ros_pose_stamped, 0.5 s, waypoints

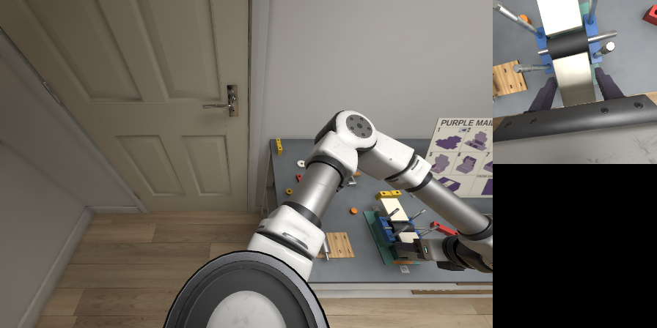R 432 -482 83, 37 0 -93, 0 -100 0, 68. Base. Head 0 50. Camera 247 0 672, 64 0 -77, 0 -100 0
pose: {position: {x: 0.4319, y: -0.4823, z: 0.0828}, orientation: {x: -0.982, y: -0.001, z: -0.188, w: 0.002}}
gripper: {position: 0.0680}
base: {forward: 0.0000, left: 0.0000, turn_left: 0.000}
head: {pan: 0.001, tilt: 0.874}

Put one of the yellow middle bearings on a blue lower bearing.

pose: {position: {x: 0.4256, y: -0.4824, z: 0.1387}, orientation: {x: -0.982, y: -0.003, z: -0.188, w: 0.002}}
